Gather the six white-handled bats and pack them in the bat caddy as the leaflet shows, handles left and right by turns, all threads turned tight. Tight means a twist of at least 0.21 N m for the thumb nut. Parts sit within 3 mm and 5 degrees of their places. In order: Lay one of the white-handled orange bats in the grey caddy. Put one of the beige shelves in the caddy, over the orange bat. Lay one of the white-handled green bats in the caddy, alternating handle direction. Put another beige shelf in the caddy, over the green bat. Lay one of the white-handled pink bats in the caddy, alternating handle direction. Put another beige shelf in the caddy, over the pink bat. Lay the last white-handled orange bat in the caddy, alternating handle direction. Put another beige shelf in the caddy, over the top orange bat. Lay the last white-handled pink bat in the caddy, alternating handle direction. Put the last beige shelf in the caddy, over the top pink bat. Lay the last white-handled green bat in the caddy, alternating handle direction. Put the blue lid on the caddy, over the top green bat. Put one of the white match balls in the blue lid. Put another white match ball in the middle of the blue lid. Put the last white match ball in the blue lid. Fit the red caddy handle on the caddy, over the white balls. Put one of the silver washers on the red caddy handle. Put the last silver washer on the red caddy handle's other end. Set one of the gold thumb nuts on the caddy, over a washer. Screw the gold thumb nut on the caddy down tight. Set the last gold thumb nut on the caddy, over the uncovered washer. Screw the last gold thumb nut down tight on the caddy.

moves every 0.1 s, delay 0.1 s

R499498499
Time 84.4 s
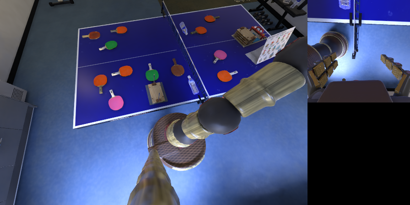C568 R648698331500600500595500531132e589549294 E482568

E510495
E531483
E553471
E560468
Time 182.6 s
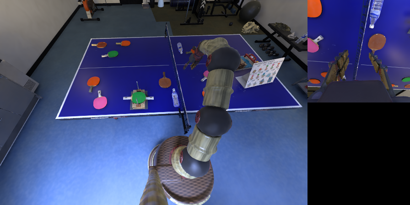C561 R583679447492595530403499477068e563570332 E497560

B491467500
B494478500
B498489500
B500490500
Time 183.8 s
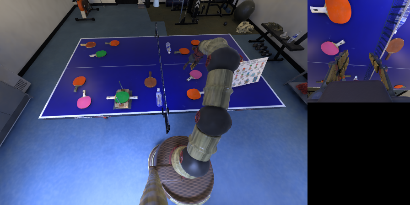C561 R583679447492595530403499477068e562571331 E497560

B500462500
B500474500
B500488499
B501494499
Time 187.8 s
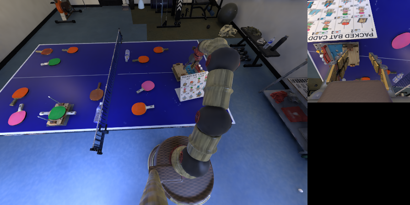C561 R583679447492595530403500477068e566571331 E497560

R499498499 B516496500
R499500501 B523494500
B527492500
B528492500
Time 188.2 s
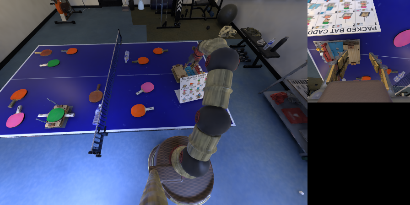C560 R583679448493595530403500477068e566571331 E497560

B526492500
B523493500
B517495500
B508498500
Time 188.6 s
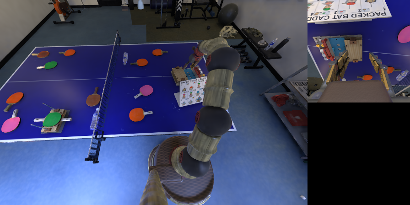C561 R583679446492595530403499477068e565570329 E497560

hold
hold
hold
hold
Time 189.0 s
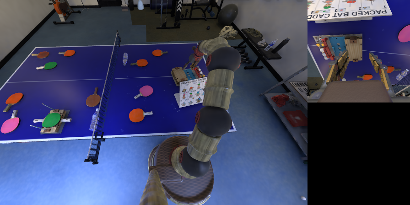C561 R583678446493595530403500477068e566570330 E497560

R501504506
R503507510
R506515517
R508523524
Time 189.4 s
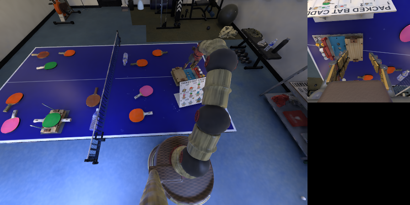C561 R584681450492595530403499477068e567573333 E497560

R509534527
R508541526
R506546520
R504549512
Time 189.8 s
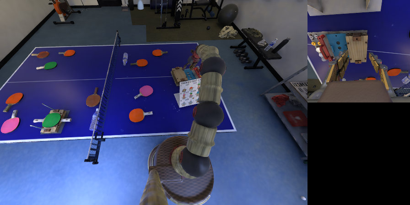C561 R587698461492595529403499477068e570590343 E497560

R502550505
R500549501
R499546499
R499541498
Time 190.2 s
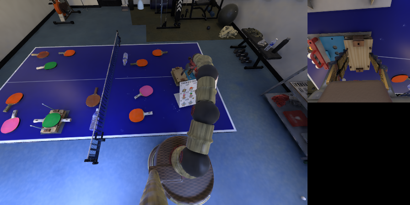C561 R588720464492595529403499477068e571606350 E497560

R499530498
R499517498
R499506498
hold
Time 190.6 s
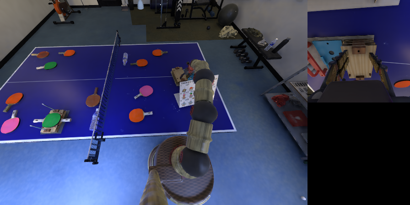C561 R588732464492595530403499477068e572615351 E497560

hold
hold
hold
hold
R499498499500500499500
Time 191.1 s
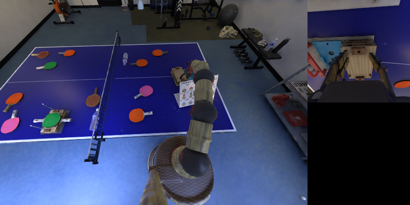C561 R588732464492595530403500477068e572616352 E497560

R499500498
R499502498
R499503498
R499503498
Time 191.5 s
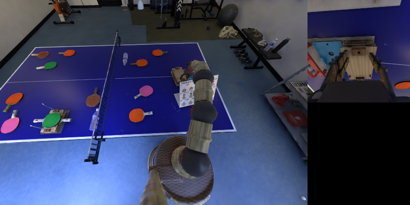C561 R589733464493595530403500477068e572616352 E497560

R499503498
R499503498
R499503498
R499503498
